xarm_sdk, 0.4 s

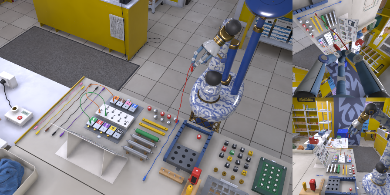R 392 -59 1463, 45 -46 -77, 53 -55 64, 0, tips 0 -6 148, 6 3 149, -5 3 149. Base. Camera 1516 225 2382, -62 -30 -72, -48 88 4
arm.set_servo_cartesian([391.6, -58.8, 1463.4, 139.9, -0.2, 44.0])
arm.set_gripper_position(0)
arm.move_thumb(0.0, -5.8, 147.9)
arm.move_index(6.4, 3.2, 148.8)
arm.move_middle(-5.4, 3.5, 149.3)
base.move(0.0, 0.0, 0.0)

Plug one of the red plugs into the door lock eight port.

arm.set_servo_cartesian([391.6, -58.8, 1463.5, 140.0, -0.1, 44.0])
arm.set_gripper_position(66)
arm.move_thumb(0.0, 8.6, 139.7)
arm.move_index(-13.0, -7.1, 136.3)
arm.move_middle(14.4, -8.2, 135.7)
